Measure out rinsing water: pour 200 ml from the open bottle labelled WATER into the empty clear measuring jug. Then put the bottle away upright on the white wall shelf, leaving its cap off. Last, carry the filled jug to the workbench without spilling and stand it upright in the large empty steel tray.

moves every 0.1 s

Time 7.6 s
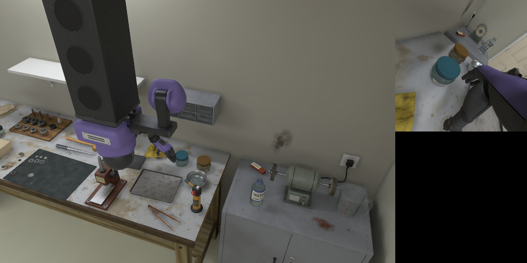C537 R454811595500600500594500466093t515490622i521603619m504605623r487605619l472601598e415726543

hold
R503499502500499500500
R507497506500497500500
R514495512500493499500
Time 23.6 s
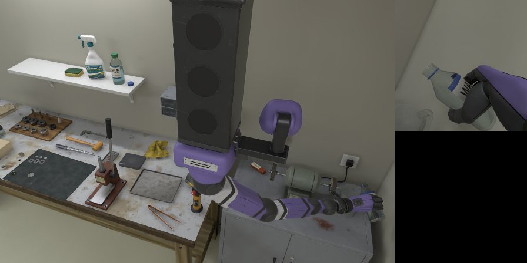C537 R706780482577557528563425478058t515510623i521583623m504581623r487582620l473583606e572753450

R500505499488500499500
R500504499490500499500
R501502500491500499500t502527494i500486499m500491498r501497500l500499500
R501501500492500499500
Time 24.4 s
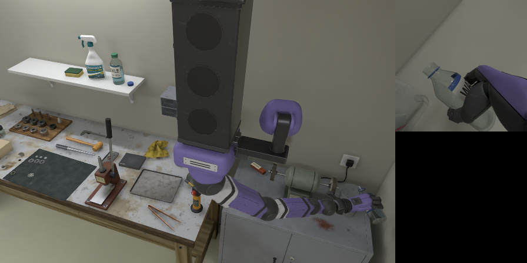C537 R706783481579560512560420499057t517510623i521582623m504580623r488582620l472585605e572752451

R500500501494500500500i500486499r500497499l500505499
R500499500495500499500
R500499501497500499500
hold
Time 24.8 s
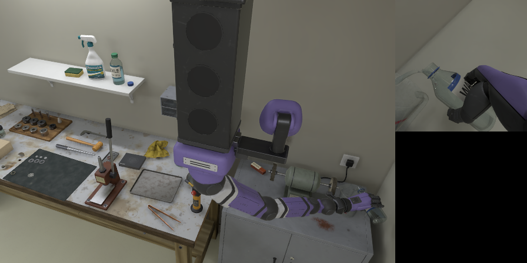C537 R706783481580560508560420505057t517509623i521582623m504580623r488581619l472589604e572752452

Rt500529493m501490498r500497500l500499500
hold
hold
Rl500503499
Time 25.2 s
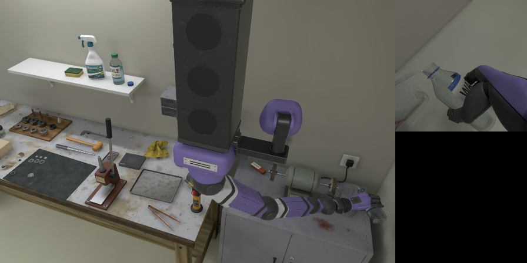C537 R706783482580560508560420505056t517510623i521581623m504580623r487581619l472588604e572752452

Rl500504499
hold
hold
hold
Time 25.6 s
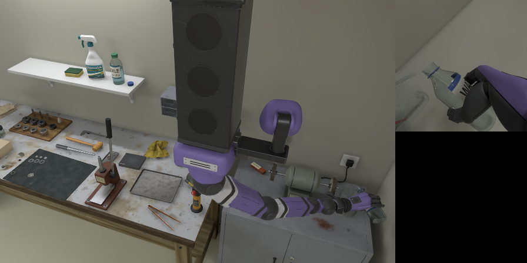C537 R706783482580560508560420505056t517510623i521582623m504580623r487581619l472592603e572752452

hold
hold
hold
hold
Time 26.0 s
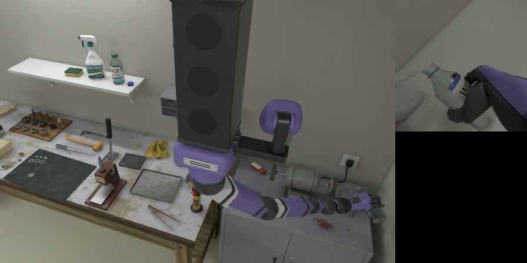C537 R706783482580560508560420505056t517510623i521582623m504580623r487581619l472592603e572752452

hold
hold
hold
hold
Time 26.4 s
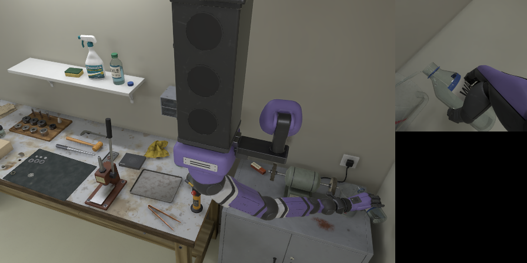C537 R706783482580560508560420505056t517510623i521582623m504580623r487581619l472592603e572752452

hold
hold
hold
hold
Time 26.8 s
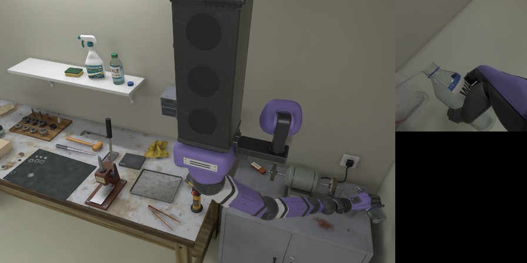C537 R706783482580560508560420505056t517510623i521582623m504580623r487581619l472592603e572752452

R500500500497499501500
R500501500495499501500
R500499500494499500500
R500497502494500499500
